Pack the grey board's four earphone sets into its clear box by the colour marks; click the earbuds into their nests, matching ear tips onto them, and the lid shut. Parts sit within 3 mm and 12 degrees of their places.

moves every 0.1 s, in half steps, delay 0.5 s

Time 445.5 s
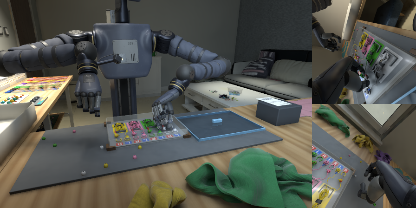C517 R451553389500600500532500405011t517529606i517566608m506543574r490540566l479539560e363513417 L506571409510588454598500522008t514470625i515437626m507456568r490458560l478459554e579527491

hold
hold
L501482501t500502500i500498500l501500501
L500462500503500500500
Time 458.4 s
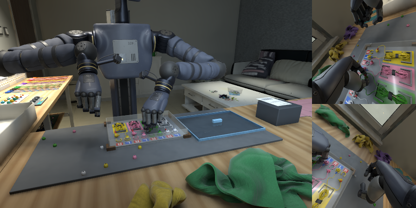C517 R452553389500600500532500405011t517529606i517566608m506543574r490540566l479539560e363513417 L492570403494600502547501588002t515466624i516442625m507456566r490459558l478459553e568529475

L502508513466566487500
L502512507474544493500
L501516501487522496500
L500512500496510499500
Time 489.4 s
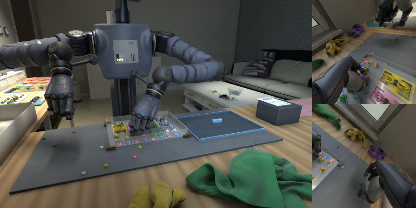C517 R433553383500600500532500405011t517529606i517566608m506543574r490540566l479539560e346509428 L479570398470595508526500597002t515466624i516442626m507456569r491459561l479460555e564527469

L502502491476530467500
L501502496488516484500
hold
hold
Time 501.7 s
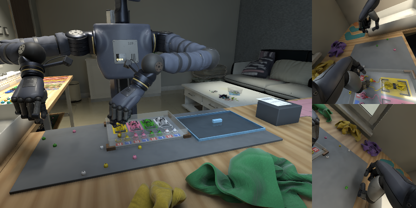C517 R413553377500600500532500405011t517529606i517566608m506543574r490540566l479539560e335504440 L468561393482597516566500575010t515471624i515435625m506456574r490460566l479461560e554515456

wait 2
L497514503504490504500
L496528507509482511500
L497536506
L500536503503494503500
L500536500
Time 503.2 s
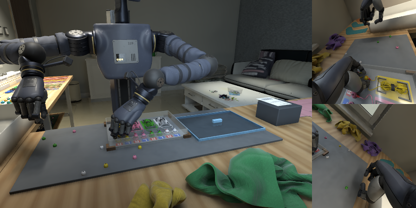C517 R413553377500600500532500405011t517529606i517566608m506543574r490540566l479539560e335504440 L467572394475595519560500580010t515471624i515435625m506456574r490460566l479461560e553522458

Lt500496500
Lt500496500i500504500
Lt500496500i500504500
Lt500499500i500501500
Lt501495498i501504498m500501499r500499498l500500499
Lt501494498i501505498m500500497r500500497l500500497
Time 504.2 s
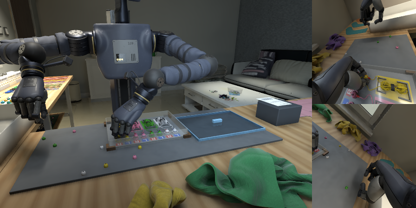C517 R413553377500600500532500405011t517529606i517566608m506543574r490540566l479539560e335504440 L467572394475595519560500580003t515465625i515439626m506456574r490460566l479461560e553522458

Lm500500497r500499497l500499498
L500498500
L500496500m500500497l500499499
L497490500495496490500
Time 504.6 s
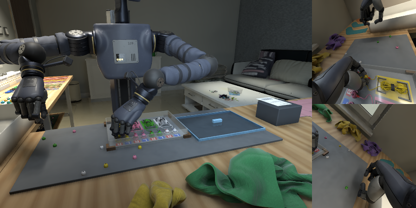C517 R413553377500600500532500405011t517529606i517566608m506543574r490540566l479539560e335504440 L467572394475595519560500580001t515464624i516440625m506456571r490460563l479461557e553522458

L494484500488492472500r499499499
L490484493481484450500
L488492484476476432500e424432441
L489496476477476433500e410442444
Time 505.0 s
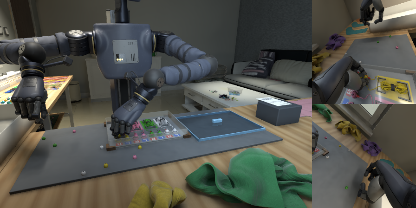C517 R413553377500600500532500405011t517529606i517566608m506543574r490540566l479539560e335504440 L467572394475595519560500580001t515464624i516440625m507456567r491459559l479460554e553522458

L492498476482482448500e416458458
L498500485490490469500e445480477
L501500493495496487500
hold
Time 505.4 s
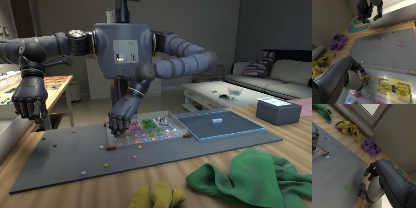C517 R413553377500600500532500405011t517529606i517566608m506543574r490540566l479539560e335504440 L467570394494599510554495584001t515464624i516440625m507456565r490459559l479459553e550515453

L501500501
hold
hold
hold
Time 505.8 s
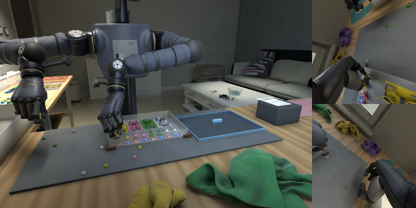C517 R413553377500600500531500405011t517529606i517566608m506543574r490540566l479539560e335504440 L466569389530595499539488591001t515464624i516440625m507456565r490459559l479459553e534506445

L499510501498498496500
L497516503497496492500
L496512504
hold
L499504501
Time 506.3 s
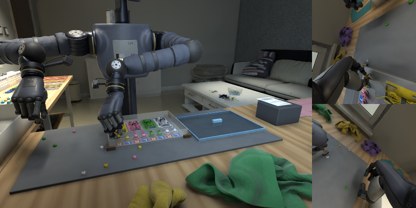C517 R413553377500600500532500405011t517529606i517566608m506543574r490540566l479539560e335504440 L466569389531595499538488592001t515464624i516440625m507456565r490459559l479459553e534506444

hold
L500500500500500500500
hold
hold
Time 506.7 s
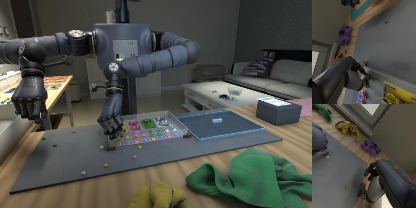C517 R413553377500600500532500405011t517529606i517566608m506543574r490540566l479539560e335504440 L466571389535594498536489593001t515465624i516441625m507456565r490459559l479459553e532507444

hold
Lt501494499i501505499
Lt500497499i500502499
Lt500501500i500499500
Lt500502500i500498500
Lt500502500i500497500
hold
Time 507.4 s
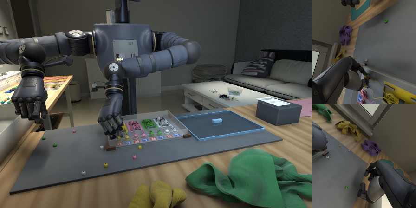C517 R413553377500600500532500405011t517529606i517566608m506543574r490540566l479539560e335504440 L466571389535594498536489593001t515465624i516441625m507456565r490459559l479459553e532507444

hold
Li499496501
hold
hold
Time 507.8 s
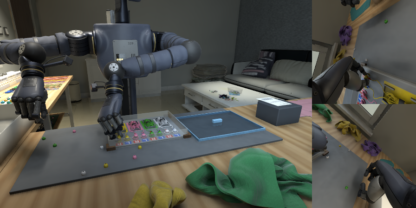C517 R413553377500600500532500405011t517529606i517566608m506543574r490540566l479539560e335504440 L466571389535594498536489593004t515467625i516440625m507456565r490459559l479459553e532507444

Li499496500
hold
hold
L501496499500506506500
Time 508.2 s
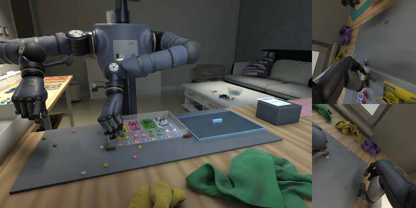C517 R413553377500600500532500405011t517529606i517566608m506543574r490540566l479539560e335504440 L466571389534594498536489593005t515468625i516440625m507456565r490459559l479459553e532507444

L505490494499512516500i499496501
L512490492500520527500
L517496491499524534500t500502500i500501500m500500502r500500502l500500502
L514498494500518527500m500501505r500502503l500500503
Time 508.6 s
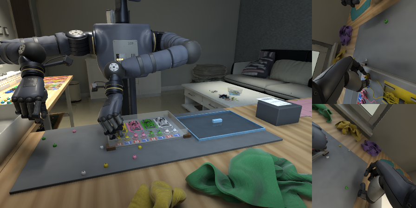C517 R413553377500600500532500405011t517529606i517566608m506543574r490540566l479539560e335504440 L466571389534594498536489593005t515468625i515439625m507456565r490459559l479459553e532507444

L508500497499508513500i500503500m500500504r500502504
Li500502500m500499504r500502503
Li500501500m499499503r500500502l500500502
L500500500r500500502
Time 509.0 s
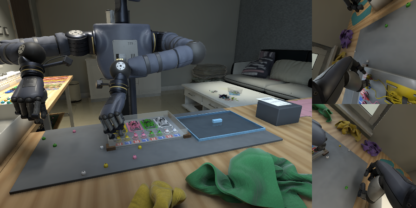C517 R413553377500600500532500405011t517529606i517566608m506543574r490540566l479539560e335504440 L467570388524597495545494589007t515468625i515435626m507456565r490459559l479459553e539508447

Lm500500502
Lm500500502r500500502l500501501
hold
Lr500499501
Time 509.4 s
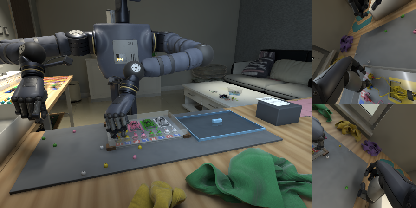C517 R413553377500600500532500405011t517529606i517566608m506543574r490540566l479539560e335504440 L468570387511599493552500585008t515469625i515437626m507456570r490461563l478459556e546511450

L497500500m500501501r500499501l501501501
L493500499
L491500498
L494500497
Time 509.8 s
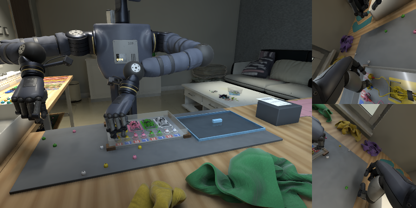C517 R413553377500600500532500405011t517529606i517566608m506543574r490540566l479539560e335504440 L468570387511599493552500585008t515469625i515437625m506456573r490461565l478459558e546511450

L497500497
L497498497
L496498499
hold
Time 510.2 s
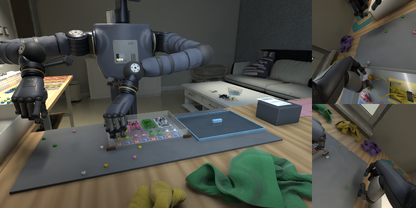C517 R413553377500600500532500405011t517529606i517566608m506543574r490540566l479539560e335504440 L468570387511599493552500585008t515469625i515437625m506457574r490460566l479461559e545511450

L500500500
hold
Lt501499500
hold
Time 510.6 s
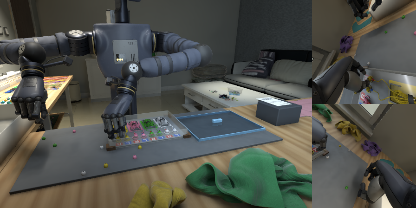C517 R413553377500600500532500405011t517529606i517566608m506543574r490540566l479539560e335504440 L467570386511599493552500585008t515469625i515437625m506457574r490460566l479461559e544511449

hold
hold
L502496510503496503500
L502490518503494506500t501499499
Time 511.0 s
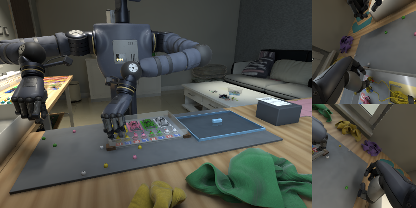C517 R413553377500600500532500405011t517529606i517566608m506543574r490540566l479539560e335504440 L466569386511599493552500585008t515470625i515437625m506457574r490460566l479461559e544511449

L502492513502494504500t500499500
L500496506501498501500
L500500500t499501500
hold
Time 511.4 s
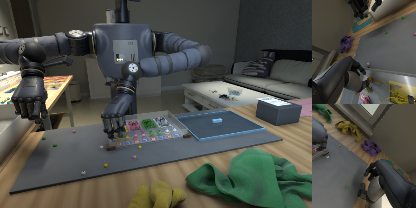C517 R413553377500600500532500405011t517529606i517566608m506543574r490540566l479539560e335504440 L466569386511599493552500585008t515470625i515437625m506457574r490460566l479461559e544511449

hold
hold
L499514499
L499526499
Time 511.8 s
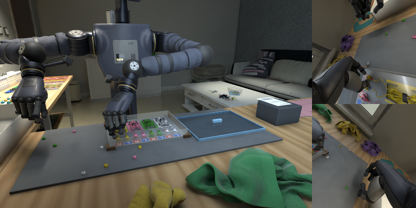C517 R413553377500600500532500405011t517529606i517566608m506543574r490540566l479539560e335504440 L467568389509599495549500587007t515469625i515437625m506457574r490460566l479461559e546511450

L497520500
hold
hold
L500500500
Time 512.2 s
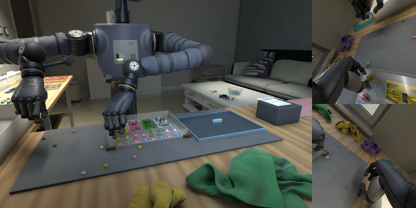C517 R413553377500600500532500405011t517529606i517566608m506543574r490540566l479539560e335504440 L467568389509599495549500587008t515470624i515437625m506457574r490460566l479461559e546511450

Lt500496500i500504500
Lt500495500
Lt501500500i500505500
Lt500498499i500502499
Lt501494498i501506498m500500498r500500498l500500499
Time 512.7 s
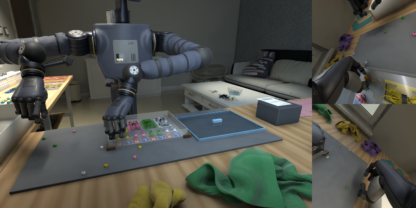C517 R413553377500600500532500405011t517529606i517566608m506543574r490540566l479539560e335504440 L466572388509599495549500587007t515470624i515438625m506457574r490460566l479461559e545513450

Lt501493498i501506498m500500497r500500497l500500497
Lm500500497
Lm500500497r500500497
Lm500500497r500500497l501499498
Lm500500497l501499498
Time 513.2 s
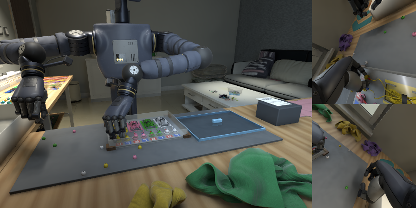C517 R413553377500600500532500405011t517529606i517566608m506543574r490540566l479539560e335504440 L466572388509599495549500587005t515469624i516441626m506457574r490460566l479461559e545513450

Lm500500497r500500497l500499498
L500500500500498500500
L500500500500490500500m500500497r500499498l500499498e497494497
L500500500500482500500
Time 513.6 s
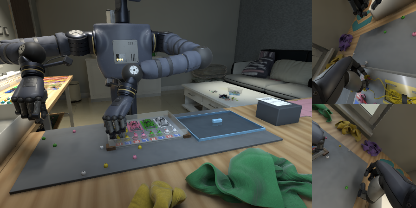C517 R413553377500600500532500405011t517529606i517566608m506543574r490540566l479539560e335504440 L466572388509599495549500587003t515467624i516442625m506456571r490460563l479461557e545513450

L500500500500478500500
L500502500500478500500r500499499
L500502500500486500500
hold
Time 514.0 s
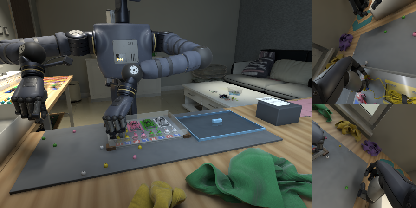C517 R413553377500600500532500405011t517529606i517566608m506543574r490540566l479539560e335504440 L466572388509599495548500588003t515467624i516442625m506456567r490460560l478459554e545513450

hold
Lt500496499i500504499
Lt500499500i500501500
Lt500501500i500499500
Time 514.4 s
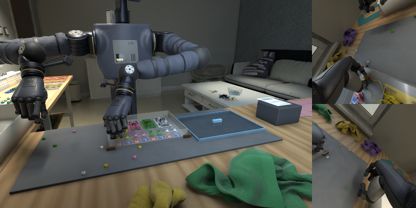C517 R413553377500600500532500405011t517529606i517566608m506543574r490540566l479539560e335504440 L466572388510599496534500594003t515467624i516442625m507456565r490459558l479459553e543513449

Lt500502500i500498500
Lt500503500i500497500
hold
hold
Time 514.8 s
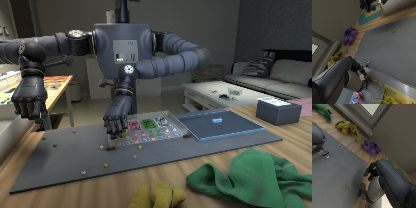C517 R413553377500600500532500405011t517529606i517566608m506543574r490540566l479539560e335504440 L466572388510599496534500594003t515467624i516442625m507456565r490458558l479459553e542513449

Lt500499500
hold
hold
L500478500
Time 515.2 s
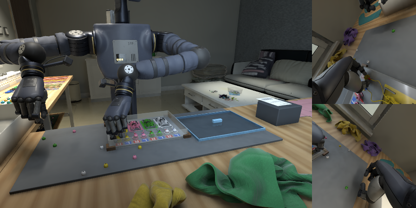C517 R413553377500600500532500405011t517529606i517566608m506543574r490540566l479539560e335504440 L466572388510599497534500594007t515470624i516440625m507456565r490458558l479459553e542513449

L506458503500502500500
L532458513498512496500i499498500m500500502r500500502l500500502
L559470522495524493500t500501500l500502504
L568484524495528493500m500502504r500503504l500501503e568476535
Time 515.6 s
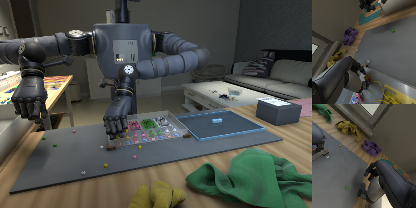C517 R413553377500600500532500405011t517529606i517566608m506543574r490540566l479539560e335504440 L466572388510599497534500594007t515470624i516439625m506456565r490458558l479459553e542513449

L559494522498524493500i500499500m500502504r500502504e557480533
L534500513500514494500i500499500m500501504l500500502e531490520
L512500505r500500502e510496507
Lm500500502r500500502
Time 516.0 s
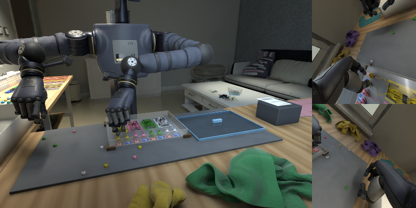C517 R413553377500600500532500405011t517529606i517566608m506543574r490540566l479539560e335504440 L471565390512599495539500592007t515469624i515438625m507456566r490458559l478459554e546510450

Lm500499502l500500501
Ll500500501
Lr500499501
Lm499499501l501501501
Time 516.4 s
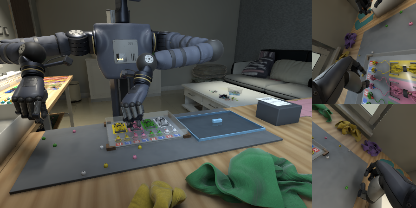C517 R413553377500600500532500405011t517529606i517566608m506543574r490540566l479539560e335504440 L481563394515598491552500585008t515470624i515436625m507458571r490461563l478460557e557506456

Ll501501501
L500502500m500499501
L499512499
L499522499
L499526499
L500526500
L500524500
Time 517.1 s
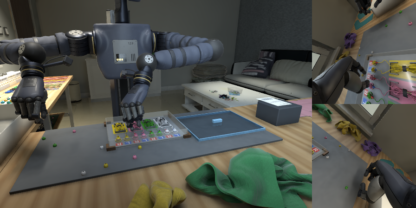C517 R413553377500600500532500405011t517529606i517566608m506543574r490540566l479539560e335504440 L481563394515599491552500585009t515470624i515436626m506457573r490460566l479461559e558506456

L500522500
L500512500
hold
hold
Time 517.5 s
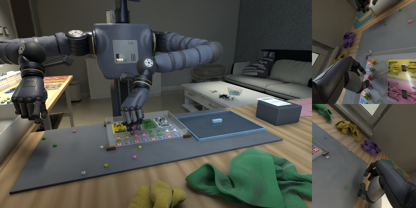C517 R413553377500600500532500405011t517529606i517566608m506543574r490540566l479539560e335504440 L481567393515599491552500585009t515470624i515436626m507456574r490460566l479461559e557508456

Lt500496500i500505500
hold
Li500506500
Lt500497500i500500499
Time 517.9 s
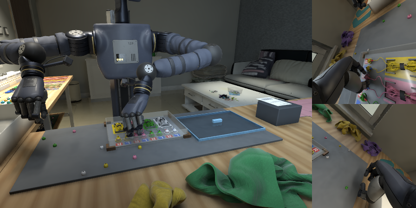C517 R413553377500600500532500405011t517529606i517566608m506543574r490540566l479539560e335504440 L481572393515599491552500585009t515470624i515436626m507456574r490460566l479461559e556511457

Lt500497500
Lt500497500
Lt500499500i500504500
Lt501497499i501508499m500500498r500500498l500500498
Lt501498499i501506499m500500497r500500497
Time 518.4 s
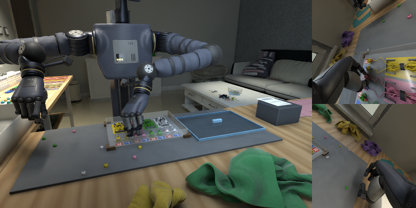C517 R413553377500600500532500405011t517529606i517566608m506543574r490540566l479539560e335504440 L481572393515599491552500585004t515467624i515439626m507456574r490460566l479461559e556511457

Lt501496499i501506499m500500497l500500497
Lt500496499m500500497r500500497
Lm500500497l500499498
Lr499499498
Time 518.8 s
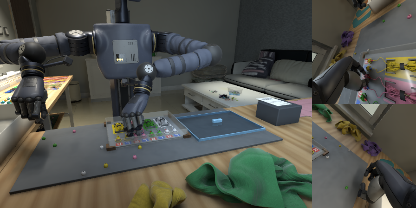C517 R413553377500600500532500405011t517529606i517566608m506543574r490540566l479539560e335504440 L481572393515599491552500585003t515465624i515438625m507456574r490460566l479461559e556511457

hold
L500500500
L499500499
Lt500494499i501507498m500500499r500499499l501500499
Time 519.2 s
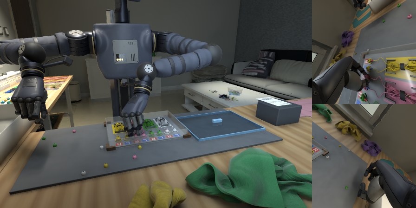C517 R413553377500600500532500405011t517529606i517566608m506543574r490540566l479539560e335504440 L481571393515599491552500585002t515465624i516440626m507456571r491460563l479461556e556511457

L499502499m500500498
Li501506498
hold
Lt501493498r500500499
Li501506498m500500499l500499499
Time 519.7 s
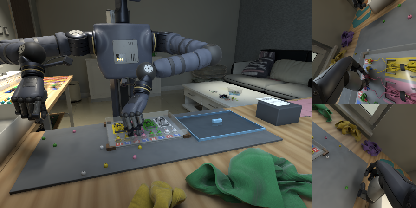C517 R413553377500600500532500405011t517529606i517566608m506543574r490540566l479539560e335504440 L480571393515599491552500585002t515466624i516441626m507456569r490459561l478460555e556511456

hold
Lt500497499i500503499
Lt500501500i500499500m500500501r500500501l500501501
Lt500502500i500498500
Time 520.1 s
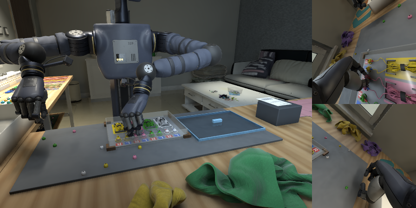C517 R413553377500600500532500405011t517529606i517566608m506543574r490540566l479539560e335504440 L480571393515599491552500585002t515466625i516441626m507456567r490458560l479460554e556511456

Lt500503500i500497500
Lt500503500
Li499498500
Li500499500
Li500499500
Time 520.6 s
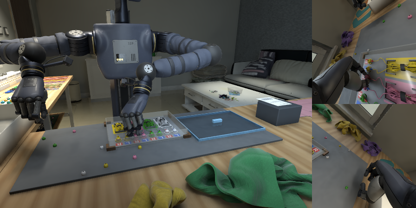C517 R413553377500600500532500405011t517529606i517566608m506543574r490540566l479539560e335504440 L480572393515599491552500585004t514467625i516440626m507456567r490459560l478460554e556511456

hold
Lm500501503r500500502l501500502
Lt501500500m500502504r500500503l501501504
Lt501499500m499500505
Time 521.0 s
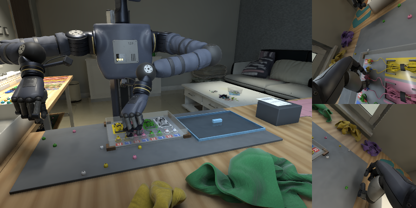C517 R413553377500600500532500405011t517529606i517566608m506543574r490540566l479539560e335504440 L480572393515599491552500585008t514470625i515438626m507456567r490459560l478460555e556511456

L500498500m499500502r500500502
R519502506 L500484500m500500502r500500502l500500501
R546504512 L501464501m500500502l500500501
R577508522 L514450505r500501501e519464506
